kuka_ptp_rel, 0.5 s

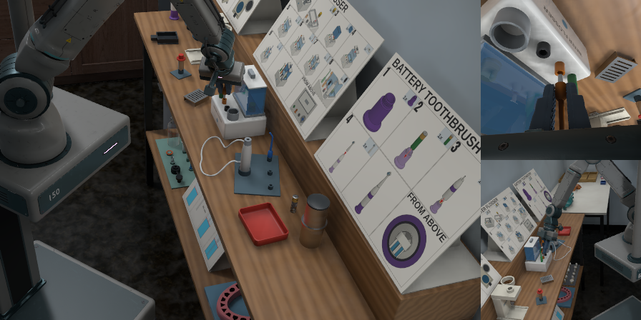R joints -37 34 22 116 41 17 -92, 294 475 908, -12 48 -87, -96 -28 -2, 12. Torso joints 528. Base. Camera 942 -789 1811, -32 71 -63, 88 47 8

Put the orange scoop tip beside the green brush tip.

PTP_REL {A1 0.55, A2 1.17, A3 0.71, A4 -0.04, A5 0.15, A6 -1.05, A7 -0.72}
GRIP(0.0)
